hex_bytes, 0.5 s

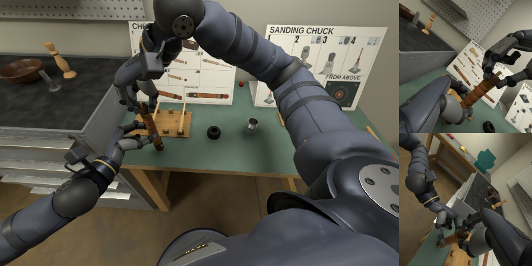R -136 269 290, 0 100 5, -99 -1 10, 17, tips 16 30 124, 24 64 125, 6 62 125, -10 43 56, -22 42 51. L -140 362 290, 81 25 53, 55 1 -84, 20, tips 14 -29 124, 23 -64 125, 7 -65 125, -10 -43 56, -22 -42 51. Base. Camera 1340, 0 79 62, 100 0 0

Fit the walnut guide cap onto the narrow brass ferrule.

7FD8047FF800800800AD67F374381E80B87980880089880F8017F78298037E4810800800800800800800F1F800800800800800800800800800800800800800800800800800800
